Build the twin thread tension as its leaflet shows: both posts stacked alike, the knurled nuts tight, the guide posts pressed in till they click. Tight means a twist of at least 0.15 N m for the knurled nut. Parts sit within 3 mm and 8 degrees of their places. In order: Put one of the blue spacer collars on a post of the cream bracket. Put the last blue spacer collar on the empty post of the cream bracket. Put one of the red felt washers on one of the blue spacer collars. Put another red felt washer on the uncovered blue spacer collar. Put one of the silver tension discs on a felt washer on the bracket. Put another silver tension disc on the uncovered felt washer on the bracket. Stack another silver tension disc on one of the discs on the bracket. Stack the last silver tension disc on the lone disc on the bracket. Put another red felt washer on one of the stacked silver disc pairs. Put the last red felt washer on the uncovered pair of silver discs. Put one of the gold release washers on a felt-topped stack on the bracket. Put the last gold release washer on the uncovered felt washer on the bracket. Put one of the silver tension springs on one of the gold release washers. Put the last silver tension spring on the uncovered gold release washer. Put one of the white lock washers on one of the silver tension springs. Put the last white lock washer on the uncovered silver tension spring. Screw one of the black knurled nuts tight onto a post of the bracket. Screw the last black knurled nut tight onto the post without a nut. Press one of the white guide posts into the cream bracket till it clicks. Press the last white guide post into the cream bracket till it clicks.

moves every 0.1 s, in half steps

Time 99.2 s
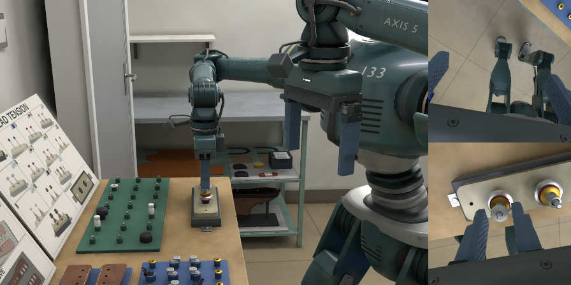C518 R492611518500600500496500600029e495551592 L535558413501600500457501590110e594523369

R500500500500500500500
R500500500
hold
hold
R487486500
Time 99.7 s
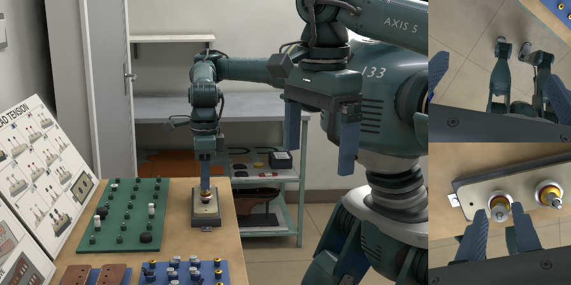C518 R492611518500600500496500600028e495551592 L535558413501600500457501590110e594523369

R470476502500500500504
R440478506
R415490518
R400504537
R400514555
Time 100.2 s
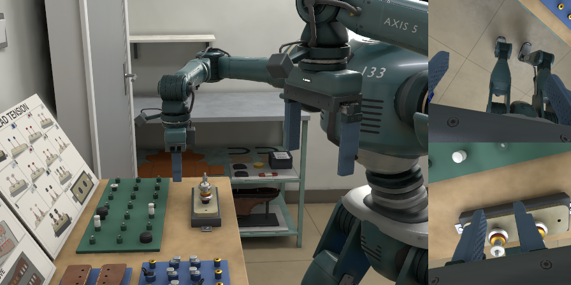C518 R473608523500600500496500600032e496550594 L535558413501600500457501590110e594523369

R398520565
R399524568
R399524568
R401524569
R402524567e491500491
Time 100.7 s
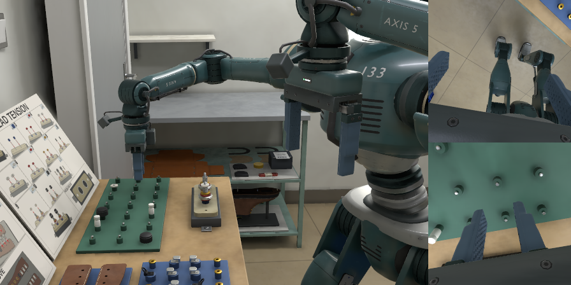C518 R448614541501600500496500600032e498551596 L535558413501600500457501590110e594523369

R403524566e486498483
R414522558
R432524545
R459524525
R480520512
